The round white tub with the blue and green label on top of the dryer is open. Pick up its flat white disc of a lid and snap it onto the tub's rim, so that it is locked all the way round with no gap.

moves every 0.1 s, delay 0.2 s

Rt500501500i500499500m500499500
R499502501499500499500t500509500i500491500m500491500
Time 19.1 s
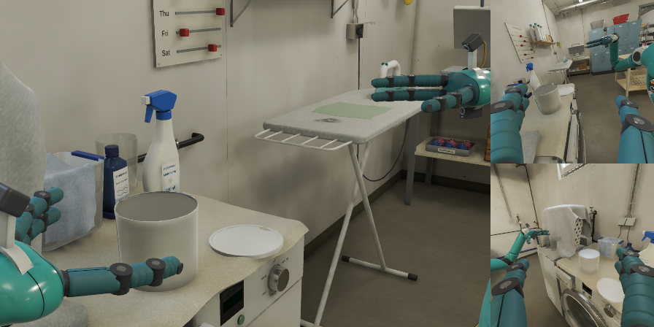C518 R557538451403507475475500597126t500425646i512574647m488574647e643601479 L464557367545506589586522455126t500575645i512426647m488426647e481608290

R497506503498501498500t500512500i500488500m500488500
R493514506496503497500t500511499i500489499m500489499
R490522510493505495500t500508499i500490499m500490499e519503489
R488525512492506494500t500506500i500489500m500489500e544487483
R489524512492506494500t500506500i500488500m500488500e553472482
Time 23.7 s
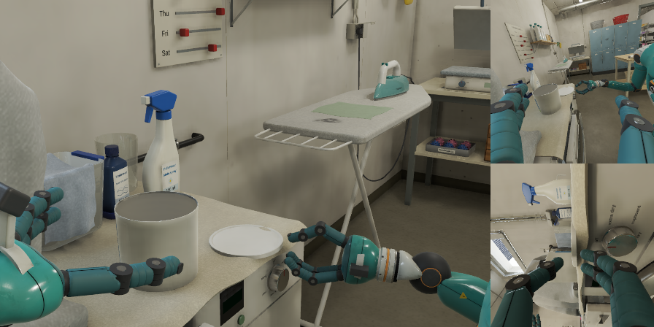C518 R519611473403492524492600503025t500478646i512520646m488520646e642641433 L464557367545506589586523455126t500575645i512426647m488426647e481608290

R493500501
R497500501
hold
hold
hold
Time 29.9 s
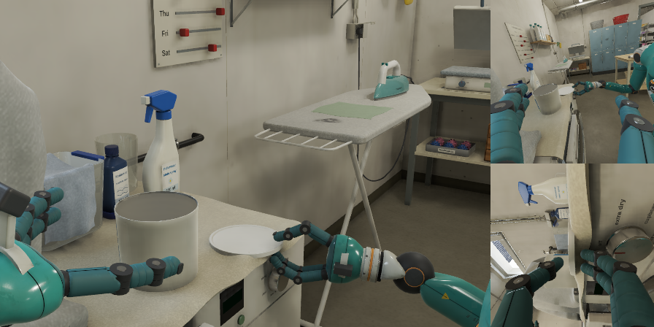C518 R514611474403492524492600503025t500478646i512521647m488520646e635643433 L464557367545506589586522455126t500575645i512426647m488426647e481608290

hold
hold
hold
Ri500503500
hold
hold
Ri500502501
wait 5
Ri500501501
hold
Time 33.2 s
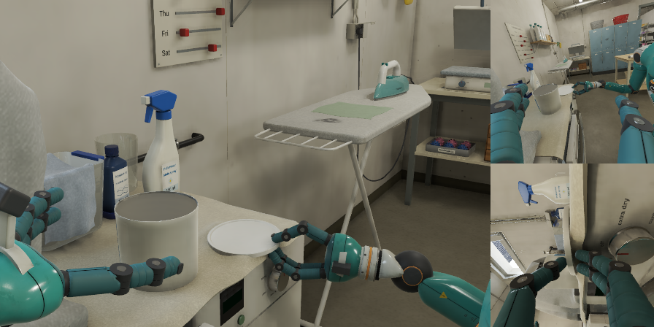C518 R513611474403491524492600503010t500486645i512512645m488513646e634643433 L464557367545506589586522455126t500575645i512426647m488426647e481608290

hold
Rt500516492
hold
R500500500499500500500
hold
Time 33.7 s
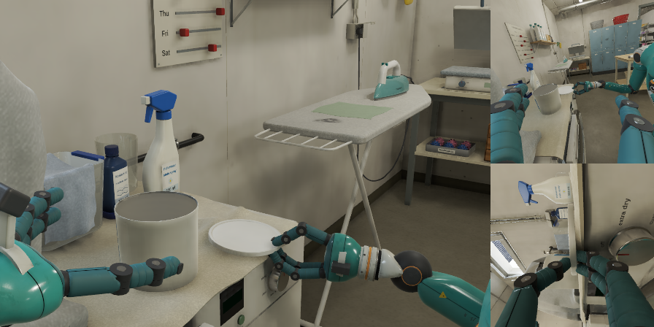C518 R513611474403491524492600503003t500491643i512509644m488512645e634643433 L464557367545506589586522455126t500575645i512426647m488426647e481608290

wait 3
R500497501
R501492501
R503484503500500501500
R505476504500499501500
R506468505501499501500
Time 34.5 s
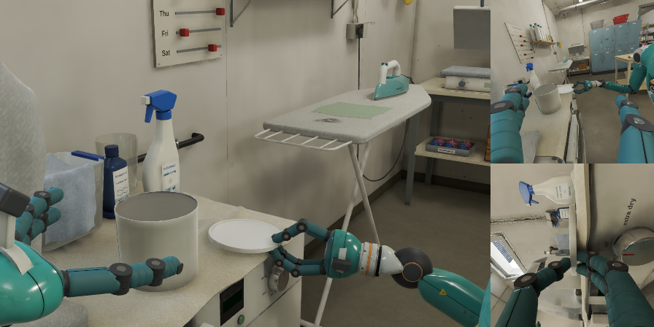C518 R513608474403491524492600502002t500491643i512509644m488512645e633643434 L464557367545506589586522455126t500575645i512426647m488426647e481608290

R505463505501499501500
R504465504500499501500
R503470503e491495516
R503479502e494496513
R502487501e496498507
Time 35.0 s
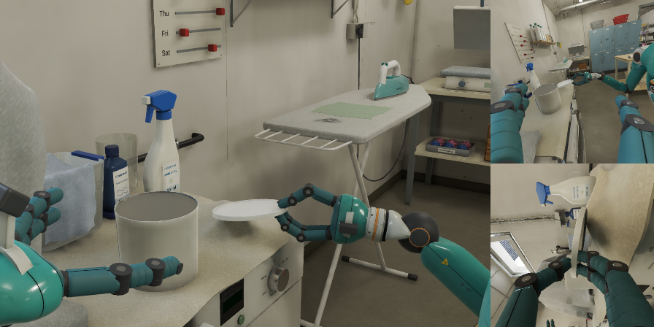C518 R516591477403490522490599502001t500492643i512509645m488510645e628642440 L464557367545506589586522455126t500575645i512426647m488426647e481608290

Ri500487495e498500503
Rt500512494i500489496m500490496
R500501500t500509496i500492497m500493497
hold
hold
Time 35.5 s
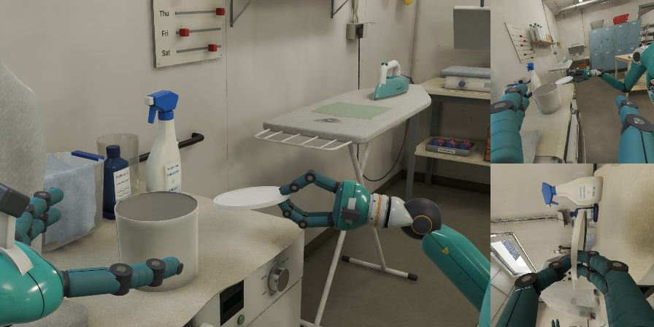C518 R516587477403489522490599502001t500492643i512509645m488510645e626641444 L464557367545506589586522455126t500575645i512426647m488426647e481608290

R500495500m500492497
R499488500500499500500
R498478499
R496468497500499500500
R488462491500497500500
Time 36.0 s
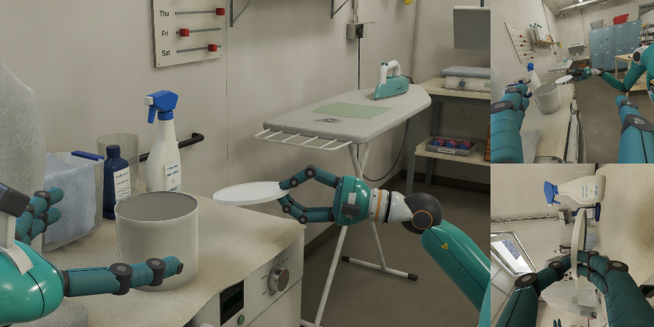C518 R516583477403490521490599502001t500492643i512509645m488511645e625640445 L464557367545506589586522455126t500575645i512426647m488426647e481608290

R478462485500494500500
R467476477500490500500
R460492471500488500500
R457502469500487500500t500511495m500491497
R457505469501488500500t500513494i500490496m500489496
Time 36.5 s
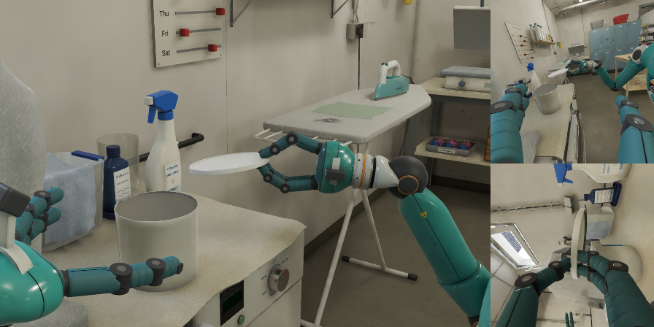C518 R505568469401490510490599501001t500492643i512509645m488511645e607635456 L464557367545506589586522455126t500575645i512426647m488426647e481608290

R463507473501490500500t500514493i500489495m500488495
R471508478500493500500t500515492i500488495m500487494
R481508485500496500500t500516492i500487494m500487494
R489506491t500510496i500491497m500491497
R495503497
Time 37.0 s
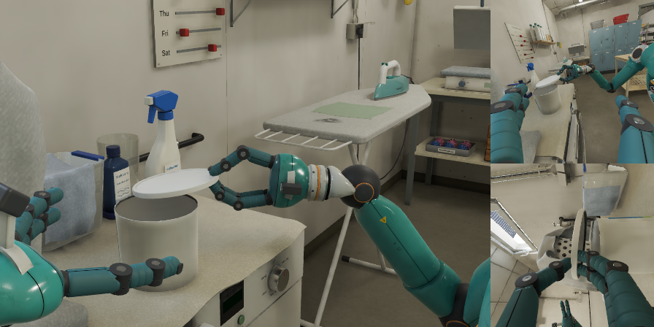C518 R485571454401490493490599499000t500492643i512509645m488510645e593633456 L464557367545506589586522455126t500575645i512426647m488426647e481608290

R498501499
Rm500491496
hold
hold
R502506498
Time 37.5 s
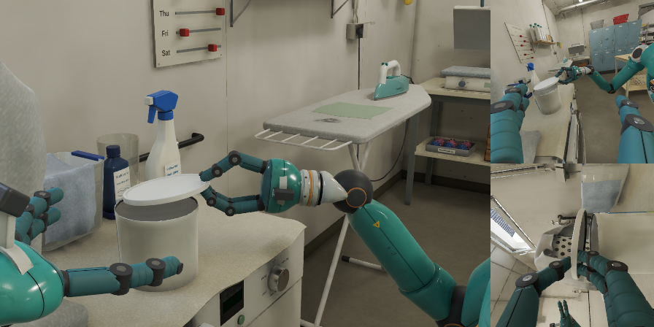C518 R483572453401490492490599500001t500492644i512509645m488510646e591633454 L464557367545506589586522455126t500575645i512426647m488426647e481608290

R504512496
R503515496
R501515499
R500513500
R500510500t500508496i500494497m500493497
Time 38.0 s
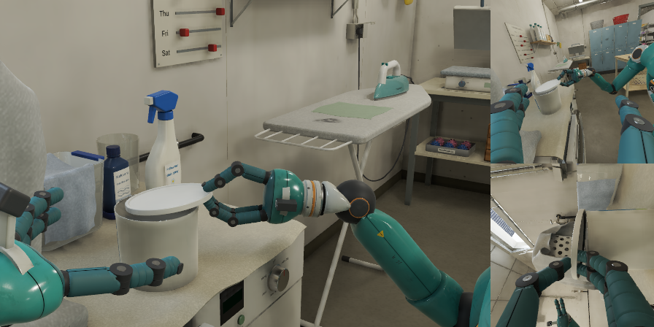C518 R484577452401490492490599500001t500492644i512509645m488510646e594635452 L464557367545506589586522455126t500575645i512426647m488426647e481608290

R500508500t500502499i500498499m500497499
R500506500t500499500i500501500m500500499
R500505500500500499500t500497501i500502500m500501500
R500505500500500498500t500496501i500503500m500502500
R500504500500500497500t500496500i500504500m500503500
